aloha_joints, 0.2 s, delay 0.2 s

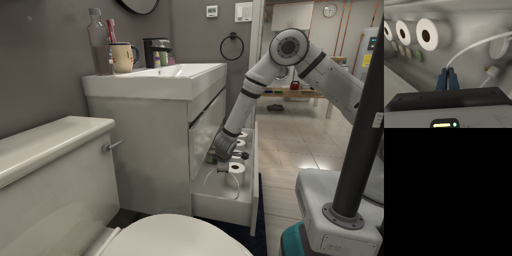R joints -83 45 113 -76 32 52, 242 511 460, 53 13 -83, -82 -15 -55, 4. Torso joints 151. Camera -583 396 969, 90 27 -35, 28 -96 -2
[-1.441, 0.793, 1.964, -1.331, 0.555, 0.905, 0.04, 0.151]

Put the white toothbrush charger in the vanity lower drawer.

[-1.252, 0.858, 1.825, -0.858, 0.336, 0.253, 0.00, 0.151]
